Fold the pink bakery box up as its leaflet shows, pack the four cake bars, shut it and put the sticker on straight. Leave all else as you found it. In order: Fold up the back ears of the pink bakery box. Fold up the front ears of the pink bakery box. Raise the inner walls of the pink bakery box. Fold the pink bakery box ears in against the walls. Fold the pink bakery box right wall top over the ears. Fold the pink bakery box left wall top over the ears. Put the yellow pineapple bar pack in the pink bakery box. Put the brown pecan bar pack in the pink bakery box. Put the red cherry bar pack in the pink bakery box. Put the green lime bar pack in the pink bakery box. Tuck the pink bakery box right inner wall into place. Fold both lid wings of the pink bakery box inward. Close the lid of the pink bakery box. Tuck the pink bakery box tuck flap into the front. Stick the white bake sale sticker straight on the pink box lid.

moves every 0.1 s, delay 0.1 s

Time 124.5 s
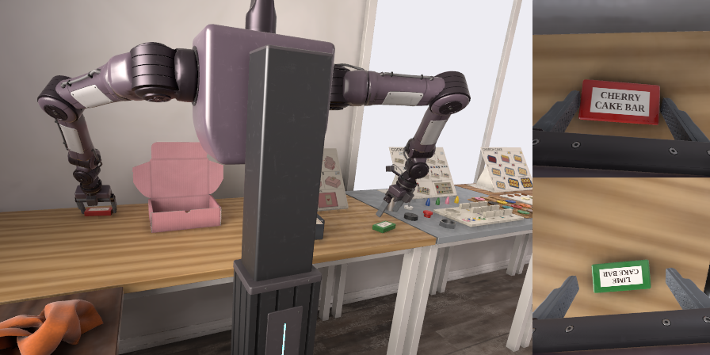C514 R625598537476592531579500562110e620486460 L342613537487585551597500524098e373504448

L499499499500500500496
hold
L500500499500500500496
hold
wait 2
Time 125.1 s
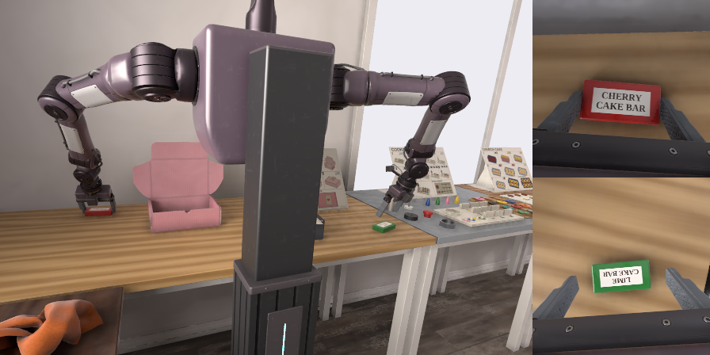C514 R625598537476592531579500562110e620486460 L341613537487585551597500524094e373504449

hold
hold
R498499499
hold
R499498498
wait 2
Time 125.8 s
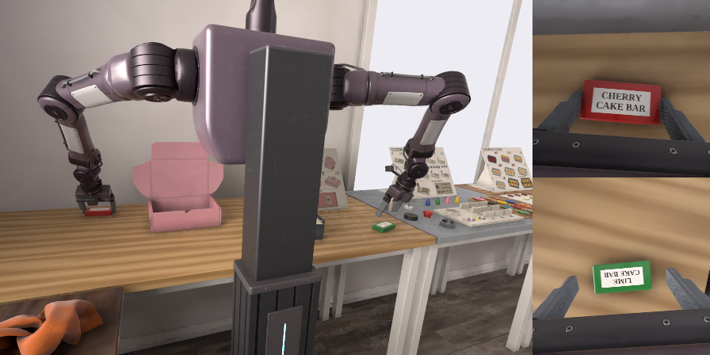C514 R624598537476592531579500562110e620486459 L341613537487585551597500524094e373504449

R500508499 L500483499
R500517499 L502465497
R500523499 L510456489501499500500
R500526498 L522459478
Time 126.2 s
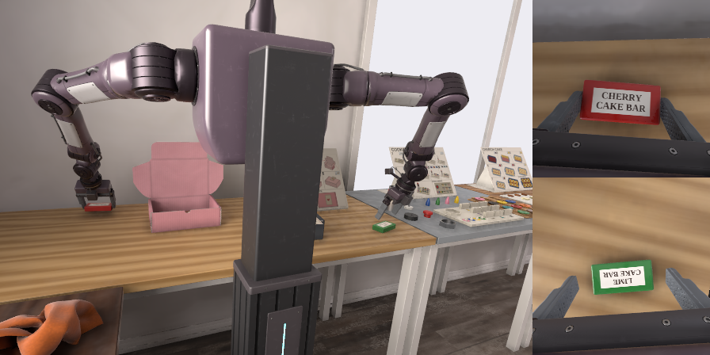C514 R624603537476592530579500562110e620488464 L342603537487585551597501524094e369495441

R499521498e499511511 L533471468
R500514498 L542485463500499500500
R500508499 L547489464e497499463
R500504499 L550488471500498499500
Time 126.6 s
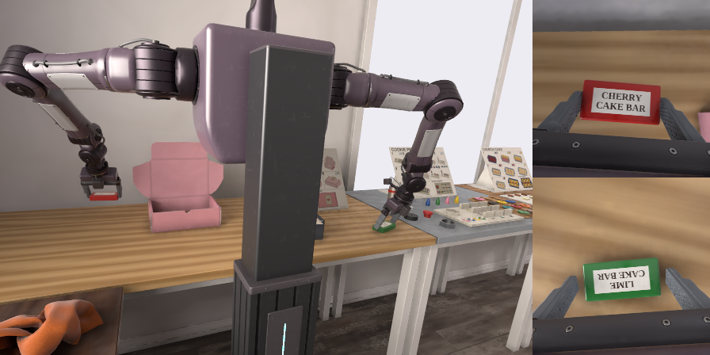C514 R624612537475592530578500562110e620492467 L359592523485585551597501526094e366490422

R500501500 L553487481500497499500
L557487491500497500500
R499500500 L559489501499497500500
L559492509499496500500
